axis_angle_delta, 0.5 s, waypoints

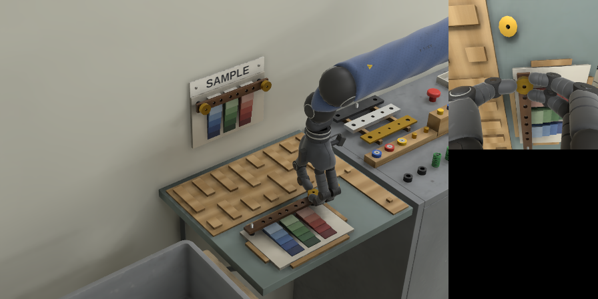R 634 -130 38, 0 0 -100, -97 23 0, 17, tips 0 -22 158, 15 18 159, -15 18 159. Base. Camera -318 1038 1225, 61 -55 -57, -67 -74 0

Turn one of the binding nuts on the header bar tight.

position: -0.1 0.0 0.0; rotation: 0.00 0.00 -1.00 55.1; gripper: 0.2; thumb: 0.0 0.4 -0.1; index: 0.0 -0.5 -0.2; middle: 0.0 -0.4 -0.2
